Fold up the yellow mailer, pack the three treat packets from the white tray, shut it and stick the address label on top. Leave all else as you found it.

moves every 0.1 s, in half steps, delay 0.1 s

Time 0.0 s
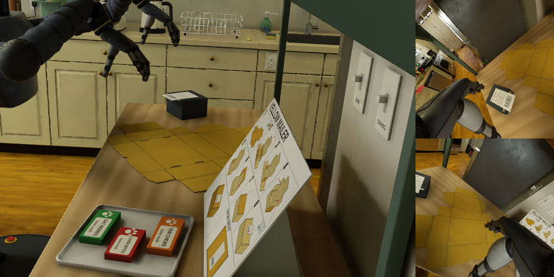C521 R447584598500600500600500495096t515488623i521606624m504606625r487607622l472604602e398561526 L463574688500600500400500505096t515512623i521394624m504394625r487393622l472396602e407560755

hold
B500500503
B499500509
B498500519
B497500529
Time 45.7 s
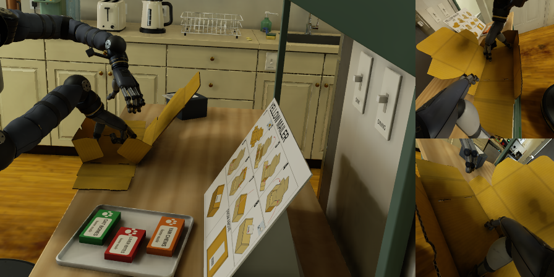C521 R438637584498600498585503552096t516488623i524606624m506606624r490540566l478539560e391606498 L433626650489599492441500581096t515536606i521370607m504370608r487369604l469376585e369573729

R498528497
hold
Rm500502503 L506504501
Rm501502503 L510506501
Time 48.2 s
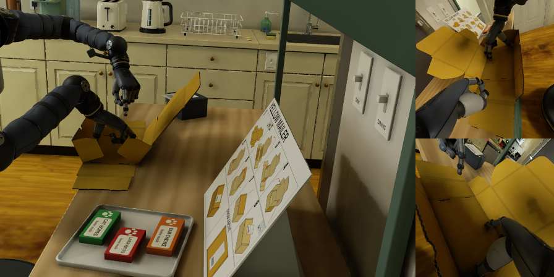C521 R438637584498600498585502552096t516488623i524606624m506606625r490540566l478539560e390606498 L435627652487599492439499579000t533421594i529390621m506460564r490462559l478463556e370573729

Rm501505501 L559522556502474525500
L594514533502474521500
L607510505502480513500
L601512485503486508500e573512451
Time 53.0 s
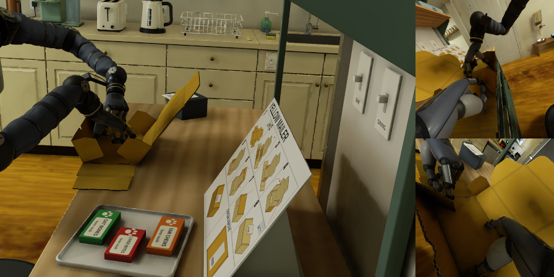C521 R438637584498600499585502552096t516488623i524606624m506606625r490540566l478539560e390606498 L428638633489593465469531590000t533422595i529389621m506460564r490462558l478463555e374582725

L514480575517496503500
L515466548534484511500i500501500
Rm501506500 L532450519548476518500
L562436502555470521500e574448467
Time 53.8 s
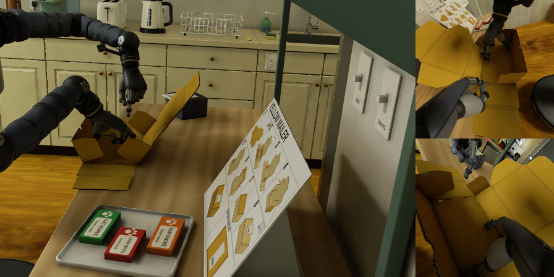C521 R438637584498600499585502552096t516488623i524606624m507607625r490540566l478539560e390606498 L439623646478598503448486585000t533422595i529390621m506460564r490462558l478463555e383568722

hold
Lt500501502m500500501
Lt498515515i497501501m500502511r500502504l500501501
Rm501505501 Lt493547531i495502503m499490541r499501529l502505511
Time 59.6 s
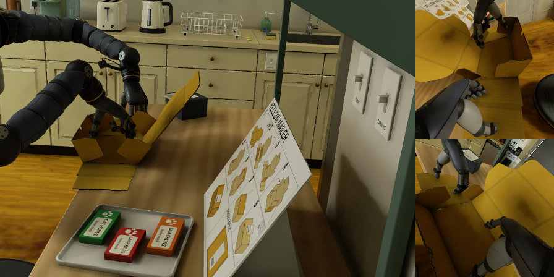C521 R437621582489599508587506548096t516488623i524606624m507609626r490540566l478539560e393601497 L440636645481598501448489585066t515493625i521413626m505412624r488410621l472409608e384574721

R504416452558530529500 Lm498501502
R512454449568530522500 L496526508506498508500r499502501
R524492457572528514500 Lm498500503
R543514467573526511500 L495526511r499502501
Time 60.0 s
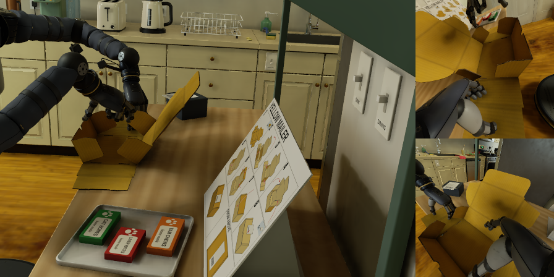C521 R438609575480584550594503533096t516488623i524606624m506607626r490540566l478539560e383602487 L440636644482598500448490585065t515493624i521413625m505413624r488412621l472410609e383574721

R558520471573528509500 Lm498499503
R560524474573528509500
R548528478569528509500
R521536481553522508500 Lm498498503
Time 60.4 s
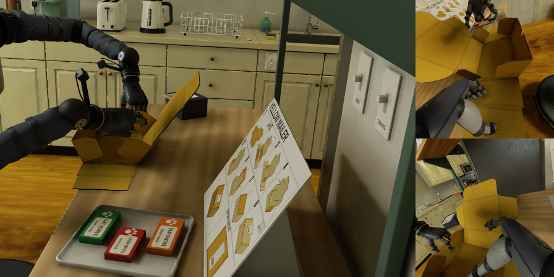C521 R449611570489543589599497513096t515488623i524606624m506607626r490540566l478539560e366614484 L440636644482598500448490585065t515494624i521413625m504414625r488412622l472410609e383574721

R496542486533516507500 Lr499501500
R487536494516508509500
R486524500504502509500 Lm498497503
R481514503e480492485
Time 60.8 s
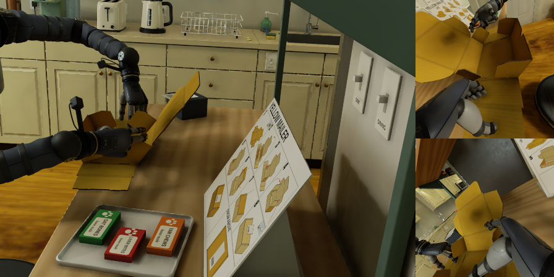C521 R448617567497522597600502503096t515488623i524606624m506607626r490540566l478539560e354623488 L440636644482598500448490585066t515494624i521413625m504413625r487413622l472410609e383574721

R474508505499500503500
R470504506m500499500 Lr501500500
R469504504 Lm497497503r501499500
R470504506499500503500m499498500
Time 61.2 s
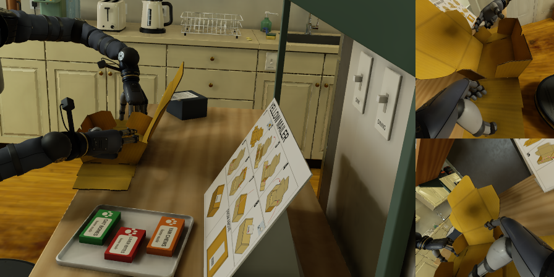C521 R441618567497522597600503503096t515488623i524606624m507607625r490540566l478539560e349622485 L440636644482598500448490585066t515494624i521413625m504413625r487413622l472410609e383574721

R473506506
R474514505500500500500 Lm497496503
R476520504499500496500m499498500
R485524503501498490500m498498500
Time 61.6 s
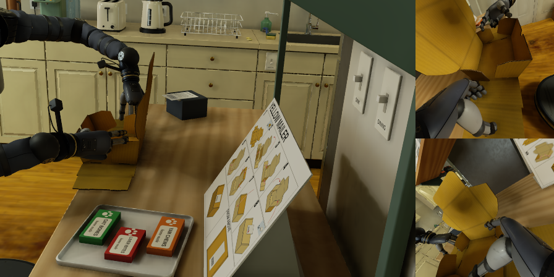C521 R434620568497523597600502502096t515488623i524606624m507606625r490540566l478539560e341621483 L440636644481598500448490585066t515494624i521413625m504413625r488412622l472410609e383574721

R497522502500498486500
R504516502501500490500
Rt497500500m497500500
hold
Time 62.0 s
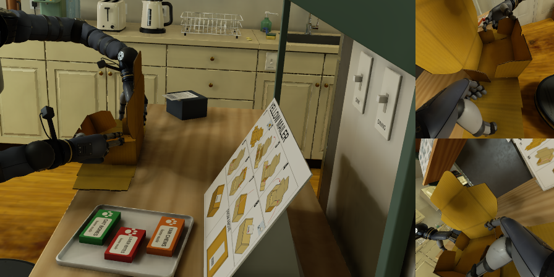C521 R433622568499522597600494503096t520488623i524606624m507605625r490540566l478539560e338624486 L440636644482598500448490585066t515494624i521413625m504413625r488412622l472410609e383574721

Rt493501500 Lm498496503
Rt494504501i500493501m498495500
R508514504t495512501i500485501m499487500
R511516505
R511516505t495512501i500496500m498488501
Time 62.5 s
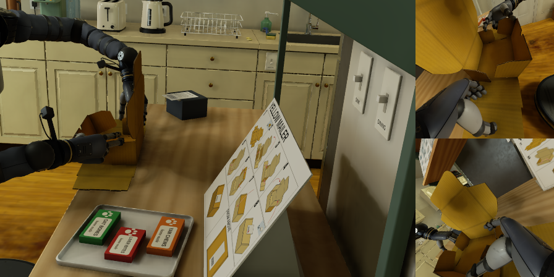C521 R433622568499522598600494503095t520490624i523598626m508602625r490540566l478539560e338624486 L440636644482598500448490585066t515494624i521413625m504412625r488412622l472410609e383574721

R509516506t493505500i500498500m498493501 Lm498496504
R509514506t493506500m498494501
R507514507t493502500i500501500m497499501
R507516507t494515500i500494500m497492500r500500499l501500499
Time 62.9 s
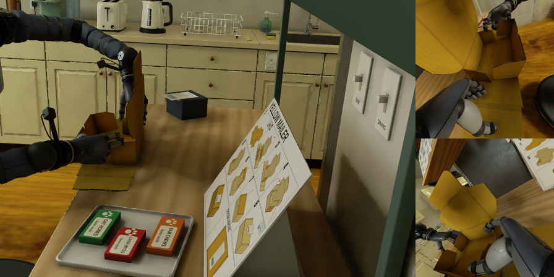C521 R434622568499522597600493502078t522500625i523591625m509595625r490540566l478539560e339625487 L440635644482598500448490585066t515494624i521413625m504413626r488412622l472410609e383574721

R509516506500498500500t495529498i499486500m497484499r500500497l501500497
R510516508t495533496i499483499m497481498 Lm499495502
Rt495519497i500491500r500500497l501500497
R508514504499500503500t496498500i500501500m497496500r500500497l501500497
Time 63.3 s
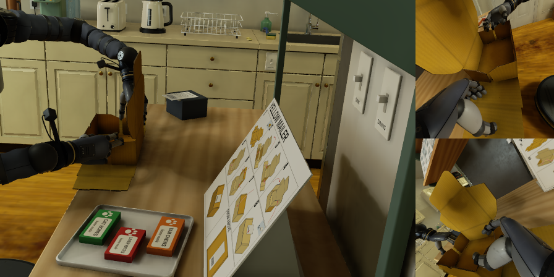C521 R435623568499522598600492503035t521529623i523577625m509582624r490540563l479539557e340626488 L440635644482598500448490585066t515494624i521413625m504413626r488412622l472410609e383574721

Rt495487502i501507501m498502501
Rt495484502i500508500m498504501r500500497l500500498 Lm498496502
Rt495485502i500506500m498505501r500500497l500500498
Rt494487501i500505500m498505501r500501498l500501498
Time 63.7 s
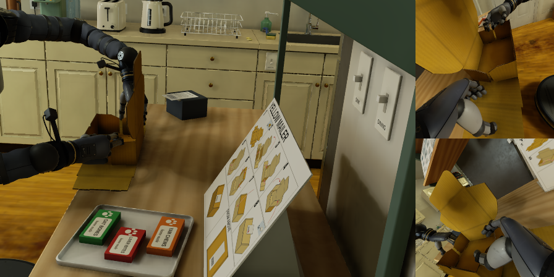C521 R435622568499522598600492503045t521523624i523582626m508582624r491540560l479539555e340626488 L440636645482598500448490585066t515494624i521413625m504412625r488412622l472410609e383574721

Rt493489500l500501499
Ri500503500m498504500r499501501l500501501
Rt493493500m498504500r499500502l500500502
Rr500500503l500500503 Lm497497502
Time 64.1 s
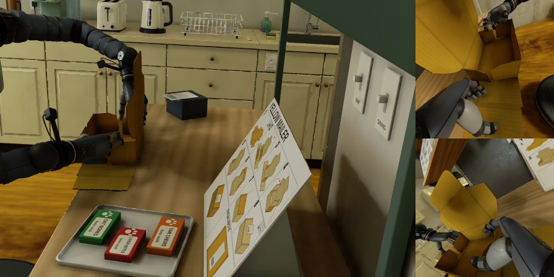C521 R435622568499522598600492503059t523512625i523587626m509585625r490541558l479540553e340626488 L440636645482598500448490585066t515494624i521413625m504412625r488412622l472410609e383574721

Rt492495500r500500503
Rr500500503l500500502
Ri500501500m498503500l500500502 Lm498498503
R508516504500498500500t493515498i500486499m498488499
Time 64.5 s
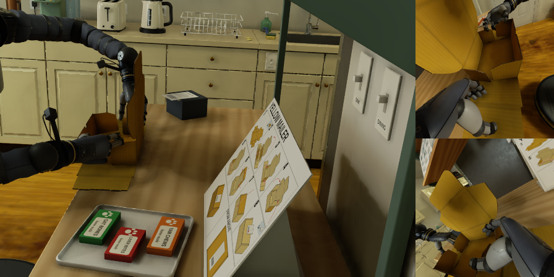C521 R435622568499522598600492503064t523508625i523588626m509586625r490541563l478540556e340625488 L440636644482598500448490585066t515494624i521413625m504412625r488412622l472410609e383574721

R509518503499498496500t494529495i500479498m497482498r500500499l501500500
R512520504498500494500t495540489i499475496m497477495r500500497l501500498
R511520505500500493500t496531490i499483497m498482496
R511520505501500494500t495510497i499495499m498494498r500500497l501500498
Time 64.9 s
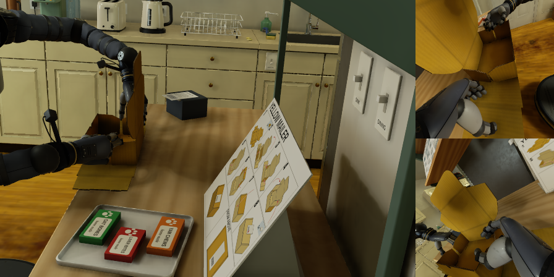C521 R436623568500523597599488503011t523540619i523565623m507566622r490541561l479540556e339628491 L440636644482598500448490585066t515494624i521413625m504412625r488412622l472410609e383574721

Rt494489505i500506502m499505502r500501497l500501498
Rt493480507i501510502m499510503l500500498
R508516504t493478507i501510502m500511504r500501497l500500498
Rt494481505i501507501m499511503l500501498
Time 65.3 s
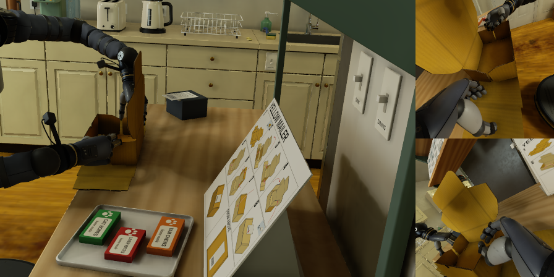C521 R436623568501522598599484503012t522540620i523569624m507566622r490542558l479540553e339629492 L440636644482598500448490585066t515494624i521413625m504412625r488412622l472410609e383574721

Rt494483504i500505501r500501499
Rt493485502m499507501r500500501l500501500
Ri500502500r500500503l501499502
Rt492488501r500499503l501499503
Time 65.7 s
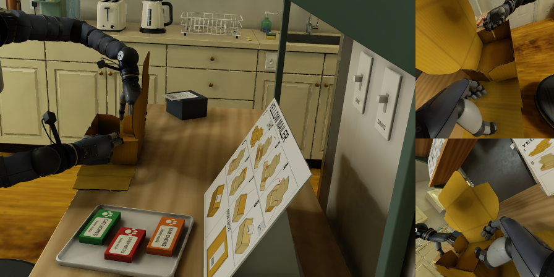C521 R436623568501522598599484503028t523530623i523575625m508571624r490542557l478541552e339629492 L440636644482598500448490585066t515494624i521413625m504412625r488412622l472410609e383574721

Ri501502500m498505501r500499503l501499503 Lm499498503
Rt492489501r500499503l500499503
Ri500501500
Rr500500502
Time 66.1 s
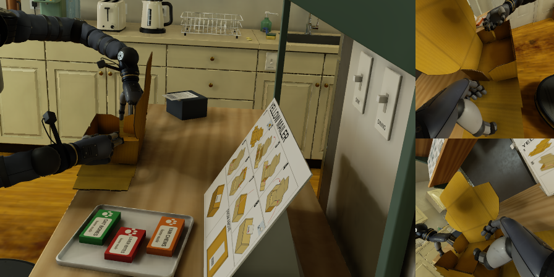C521 R436623568501522598599485503034t524527623i524577625m508574624r490541561l479540556e339628492 L440636644482598500448490585066t515494624i521413625m504412625r488412622l472410609e383574721

Rr500500502l500500501
Rl500500501
R505522504498498508500
R505524504499498513500t491491501l500500501 Lm498499503
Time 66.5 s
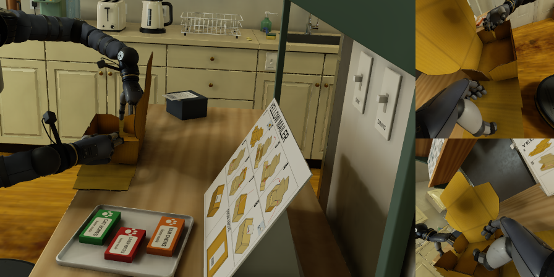C521 R436623568500522598599486503035t524525623i523577625m508574624r490541564l478539558e340628491 L440636644482598500448490585066t515494624i521413625m504412625r488412622l472410609e383574721

R507526503498500516500r500500501
R507528503499500517500
R507528503499498517500
R508530502498498516500
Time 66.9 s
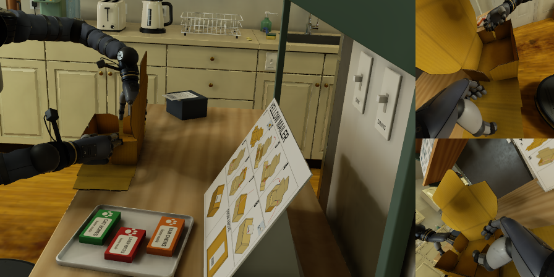C521 R435623569499522598600493502036t524523623i523577625m509572624r490541565l478539558e341626489 L440635645482598500448490585066t515494624i521413625m503412626r488412622l472410609e383574721

hold
Lm499500502
hold
hold
R511530502501498504500 Lm500501502
